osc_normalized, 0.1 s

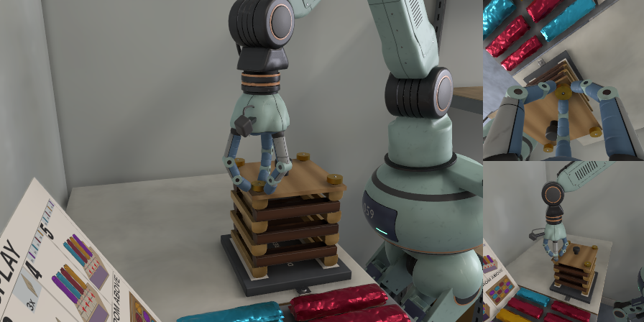R 434 227 196, 0 0 -100, 46 -89 0, 27, tips 0 -22 146, 18 11 146, -19 11 146. Base. Camera 637 850 444, -25 -92 -31, -96 27 0

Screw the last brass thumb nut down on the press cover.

[0.000, 0.000, 0.000, 0.000, -0.001, 0.334, 0.59, 0.000, -0.007, 0.001, 0.007, 0.002, -0.001, 0.000, 0.000, 0.000, 0.000, 0.000, 0.000]
